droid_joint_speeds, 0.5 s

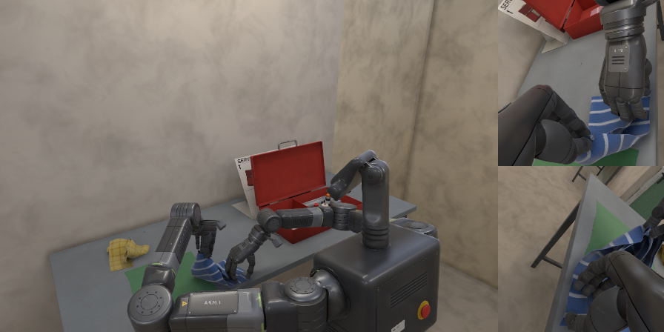R joints 84 12 -79 93 78 -59 -2, 451 134 17, 1 4 -100, 18 98 4, 31, tips 15 24 125, 21 70 126, 4 70 125, -12 70 121, -28 72 109. L joints 93 61 -68 105 98 -71 -9, 500 229 127, 0 0 -100, -61 79 0, 0, tips 12 -36 125, 17 -49 125, 4 -49 126, -13 -47 122, -27 -49 109. Torso joints 206. Base. Camera -382 650 782, 78 -52 -34, -56 -83 -1

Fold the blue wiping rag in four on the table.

[-0.01, -0.01, 0.00, -0.02, 0.00, 0.01, -0.01, 0.76, 0.000, 0.012, 0.000, 0.000, -0.014, 0.000, 0.001, -0.009, -0.001, 0.000, -0.010, 0.000, 0.000, -0.009, 0.000, 0.00, 0.00, 0.00, -0.01, 0.00, 0.00, 0.00, 1.00, 0.000, 0.000, 0.000, 0.000, 0.000, 0.000, 0.000, 0.000, 0.000, 0.000, 0.000, 0.000, 0.000, 0.000, 0.000, 0.000, 0.000, 0.000, 0.000]
